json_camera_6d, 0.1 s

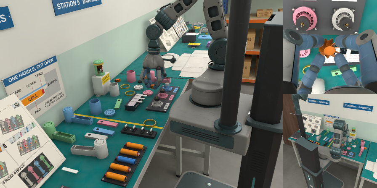R 58 -48 1174, -1 92 40, -91 16 -39, 32, tips 0 -27 156, 25 0 157, 0 25 157, -26 0 157. Base. Camera 592, -8 -89 -45
{"arm": {"position": [0.058, -0.048, 1.174], "rotation": [0.424, 0.365, -0.829, -0.905, 0.160, -0.393], "gripper": 0.032, "thumb": [0.000, -0.027, 0.156], "index": [0.025, 0.000, 0.157], "middle": [0.000, 0.025, 0.157], "ring": [-0.026, 0.000, 0.157]}, "base": [0.000, 0.000, 0.000]}

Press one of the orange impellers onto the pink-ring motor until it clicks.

{"arm": {"position": [0.094, -0.056, 1.200], "rotation": [0.405, 0.374, -0.834, -0.914, 0.166, -0.370], "gripper": 0.018, "thumb": [0.000, -0.009, 0.148], "index": [-0.003, 0.000, 0.142], "middle": [0.000, -0.003, 0.142], "ring": [0.000, 0.000, 0.142]}, "base": [0.000, 0.000, 0.000]}
